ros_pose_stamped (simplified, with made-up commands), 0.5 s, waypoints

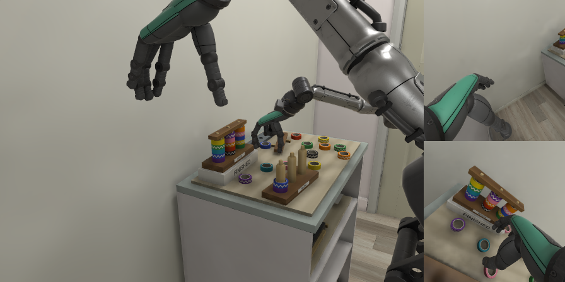R 548 -153 102, -1 1 -100, 99 -11 -1, 68, tips 15 5 124, 24 89 125, 7 88 126, -10 40 66, -21 40 59. L 406 436 422, 0 0 -100, -100 0 0, 96, tips 15 12 123, 21 -106 124, 4 -106 125, -13 -107 122, -28 -104 102. Base. Camera 105 811 532, 53 -77 -36, -83 -55 -5
right_pose: {position: {x: 0.5484, y: -0.1528, z: 0.1016}, orientation: {x: -0.744, y: -0.668, z: 0.001, w: 0.005}}
right_gripper: {position: 0.0681}
right_thumb: {thumb_x: 0.0149, thumb_y: 0.0053, thumb_z: 0.1242}
right_index: {index_x: 0.0241, index_y: 0.0885, index_z: 0.1252}
right_middle: {middle_x: 0.0069, middle_y: 0.0882, middle_z: 0.1256}
right_ring: {ring_x: -0.0099, ring_y: 0.0401, ring_z: 0.0662}
right_little: {little_x: -0.0215, little_y: 0.0397, little_z: 0.0588}
left_pose: {position: {x: 0.4055, y: 0.4365, z: 0.4218}, orientation: {x: 0.707, y: -0.708, z: 0.001, w: 0.000}}
left_gripper: {position: 0.0960}
left_thumb: {thumb_x: 0.0151, thumb_y: 0.0120, thumb_z: 0.1231}
left_index: {index_x: 0.0211, index_y: -0.1057, index_z: 0.1242}
left_middle: {middle_x: 0.0040, middle_y: -0.1062, middle_z: 0.1253}
left_ring: {ring_x: -0.0125, ring_y: -0.1069, ring_z: 0.1215}
left_little: {little_x: -0.0281, little_y: -0.1044, little_z: 0.1022}
base: {forward: 0.0000, left: 0.0000, turn_left: 0.000}

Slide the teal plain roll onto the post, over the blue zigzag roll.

right_pose: {position: {x: 0.5573, y: -0.1642, z: 0.0599}, orientation: {x: -0.750, y: -0.662, z: -0.002, w: 0.000}}
right_thumb: {thumb_x: 0.0149, thumb_y: 0.0049, thumb_z: 0.1242}
right_index: {index_x: 0.0241, index_y: 0.0887, index_z: 0.1252}
right_middle: {middle_x: 0.0068, middle_y: 0.0884, middle_z: 0.1257}
right_ring: {ring_x: -0.0097, ring_y: 0.0404, ring_z: 0.0664}
right_little: {little_x: -0.0212, little_y: 0.0387, little_z: 0.0599}
left_pose: {position: {x: 0.4055, y: 0.4366, z: 0.4218}, orientation: {x: 0.707, y: -0.708, z: 0.001, w: 0.000}}
